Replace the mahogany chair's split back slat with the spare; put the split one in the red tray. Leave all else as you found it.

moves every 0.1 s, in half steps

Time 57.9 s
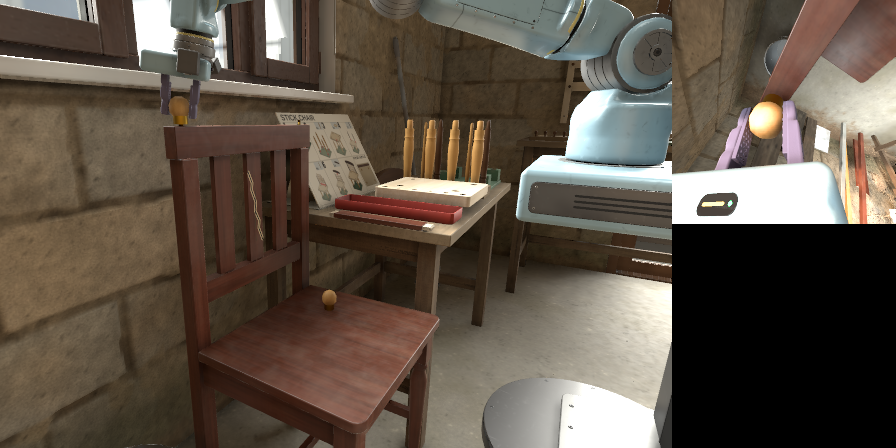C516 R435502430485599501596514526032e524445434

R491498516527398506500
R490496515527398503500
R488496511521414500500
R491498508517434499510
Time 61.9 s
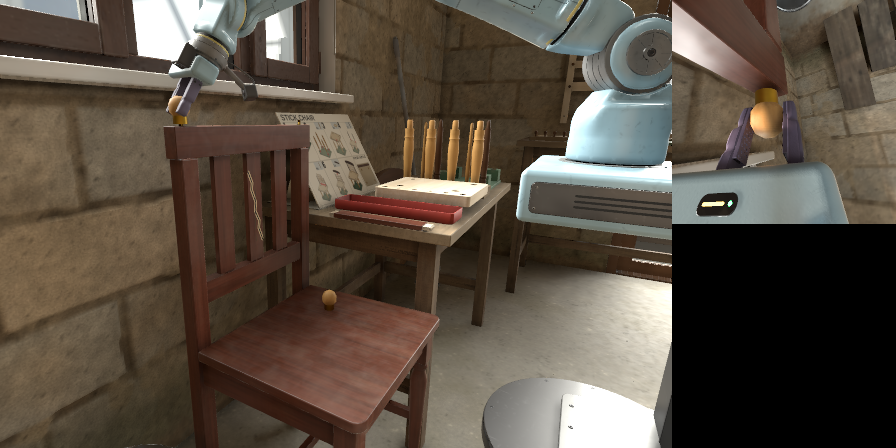C516 R433501424466587464574500432032e529433446

R506502505500446500500
R503500505500466500500
R500496503
R499490501
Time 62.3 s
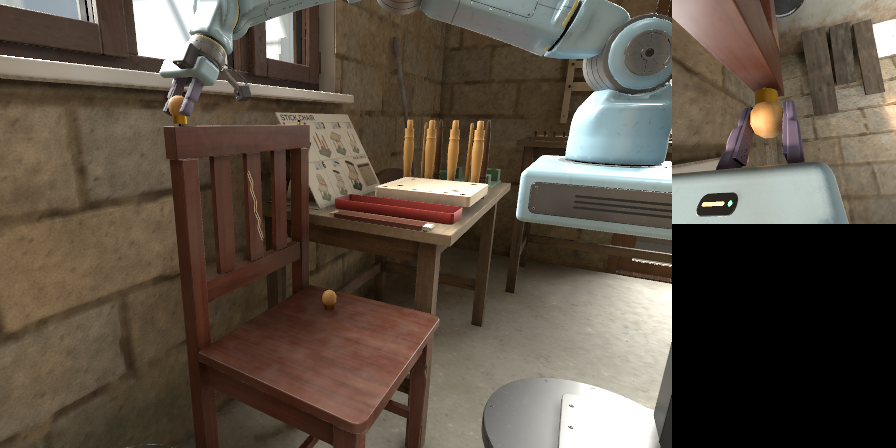C516 R434500425475587457586500449032e527440449

R499486501
R499490501
hold
hold
hold
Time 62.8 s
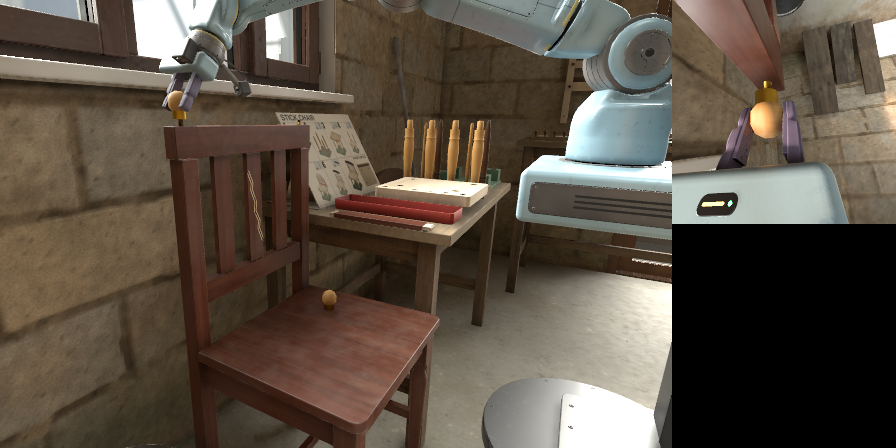C516 R434499425474587457586500448032e527439449

R500490500
R503482500500502500500
R514484496500516500500
R528492493500530500500
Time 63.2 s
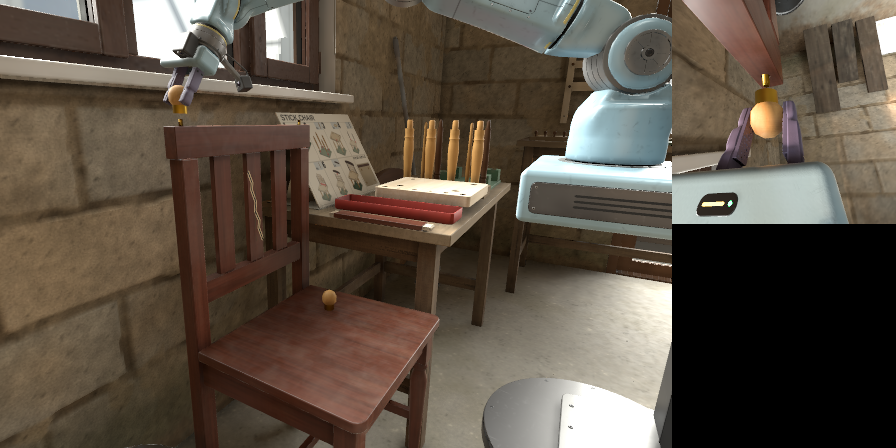C516 R435496425472587459583500445032e529435449

R538494488500540500500
R546496485500548500500
R552498484500554500500
R556502485500558500500
